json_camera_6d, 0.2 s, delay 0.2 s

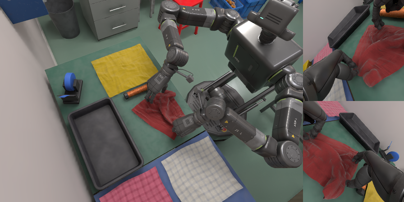R 26 -25 917, -6 45 89, -76 56 -34, 67, tips 15 6 124, 24 87 125, 6 87 125, -10 40 66, -21 39 60. L 122 128 866, -6 45 89, 95 -25 19, 0, tips 18 -36 125, 21 -50 126, 7 -45 124, -10 -43 56, -22 -42 51. Base. Camera 1644, 7 -45 -89
{"right": {"position": [0.026, -0.025, 0.917], "rotation": [0.650, 0.695, -0.306, -0.757, 0.560, -0.337], "gripper": 0.067, "thumb": [0.015, 0.006, 0.124], "index": [0.024, 0.087, 0.125], "middle": [0.006, 0.087, 0.125], "ring": [-0.010, 0.040, 0.066], "little": [-0.021, 0.039, 0.060]}, "left": {"position": [0.122, 0.128, 0.866], "rotation": [-0.306, -0.858, 0.412, 0.950, -0.247, 0.192], "gripper": 0.000, "thumb": [0.018, -0.036, 0.125], "index": [0.021, -0.050, 0.126], "middle": [0.007, -0.045, 0.124], "ring": [-0.010, -0.043, 0.056], "little": [-0.022, -0.042, 0.051]}, "base": [0.000, 0.000, 0.000]}

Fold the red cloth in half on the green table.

{"right": {"position": [0.026, -0.025, 0.917], "rotation": [0.651, 0.695, -0.306, -0.757, 0.560, -0.337], "gripper": 0.067, "thumb": [0.015, 0.006, 0.124], "index": [0.024, 0.087, 0.125], "middle": [0.006, 0.088, 0.125], "ring": [-0.010, 0.040, 0.066], "little": [-0.021, 0.039, 0.060]}, "left": {"position": [0.142, 0.122, 0.877], "rotation": [-0.307, -0.858, 0.412, 0.950, -0.248, 0.191], "gripper": 0.000, "thumb": [0.018, -0.058, 0.116], "index": [0.020, -0.037, 0.120], "middle": [0.005, -0.038, 0.120], "ring": [-0.010, -0.043, 0.056], "little": [-0.021, -0.042, 0.051]}, "base": [0.000, 0.000, 0.000]}
